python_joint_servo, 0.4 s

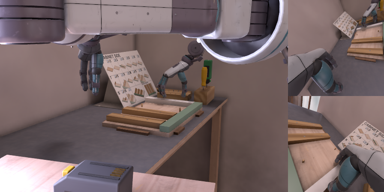R joints 121 68 -119 105 101 -34 -20, 679 -334 926, -2 0 -100, 68 73 -1, 75, tips 22 7 153, 30 103 155, 6 102 154. L joints 113 83 -92 138 68 -58 37, 531 278 1063, 0 0 -100, -91 40 0, 60, tips 21 -18 154, 29 -98 155, 6 -98 154. Torso joints 484. Base. Camera -310 905 1259, 68 -70 -21, -72 -69 0
right.servo_j([2.121, 1.193, -2.076, 1.825, 1.766, -0.600, -0.346])
right.gripper.move(0.075)
right.move_thumb(0.022, 0.007, 0.153)
right.move_index(0.030, 0.103, 0.155)
right.move_middle(0.006, 0.102, 0.154)
left.servo_j([1.973, 1.456, -1.597, 2.406, 1.193, -1.018, 0.642])
left.gripper.move(0.060)
left.move_thumb(0.021, -0.018, 0.154)
left.move_index(0.029, -0.098, 0.155)
left.move_middle(0.006, -0.098, 0.154)
torso.move(0.484)
base.move(0.000, 0.000, 0.000)

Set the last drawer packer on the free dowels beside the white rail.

right.servo_j([2.156, 1.159, -2.108, 1.773, 1.259, -0.605, 0.476])
right.gripper.move(0.062)
right.move_thumb(0.022, 0.014, 0.153)
right.move_index(0.030, 0.100, 0.155)
right.move_middle(0.006, 0.100, 0.154)
left.servo_j([1.972, 1.456, -1.598, 2.406, 1.192, -1.016, 0.642])
left.gripper.move(0.059)
left.move_thumb(0.022, -0.018, 0.154)
torso.move(0.485)
